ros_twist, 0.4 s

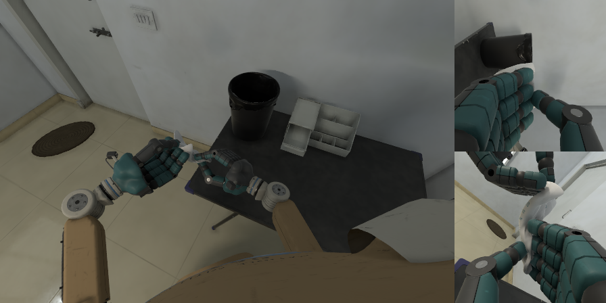R 478 -92 902, 79 61 1, 44 -58 69, 0, tips 0 -18 181, 43 6 184, 14 6 184, -14 6 184, -43 6 184. L 488 3 994, 41 -91 -3, 1 -3 100, 0, tips 0 14 180, 43 -5 184, 14 -5 184, -14 -5 184, -43 -5 184. Camera 85 -26 1488, 55 -21 -81, -35 -94 0

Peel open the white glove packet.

right_twist: {linear: {x: -0.001, y: -0.003, z: -0.001}, angular: {x: 0.00, y: 0.00, z: 0.00}}
right_gripper: {position: 0.001}
right_thumb: {thumb_x: 0.000, thumb_y: 0.061, thumb_z: -0.036}
right_index: {index_x: 0.000, index_y: -0.030, index_z: -0.014}
right_middle: {middle_x: 0.000, middle_y: -0.030, middle_z: -0.014}
right_ring: {ring_x: 0.000, ring_y: -0.030, ring_z: -0.014}
right_little: {little_x: 0.000, little_y: -0.030, little_z: -0.014}
left_twist: {linear: {x: 0.000, y: 0.000, z: 0.000}, angular: {x: 0.00, y: 0.00, z: 0.00}}
left_gripper: {position: 0.000}
left_thumb: {thumb_x: 0.000, thumb_y: 0.000, thumb_z: 0.000}
left_index: {index_x: 0.000, index_y: 0.000, index_z: 0.000}
left_middle: {middle_x: 0.000, middle_y: 0.000, middle_z: 0.000}
left_ring: {ring_x: 0.000, ring_y: 0.000, ring_z: 0.000}
left_little: {little_x: 0.000, little_y: 0.000, little_z: 0.000}
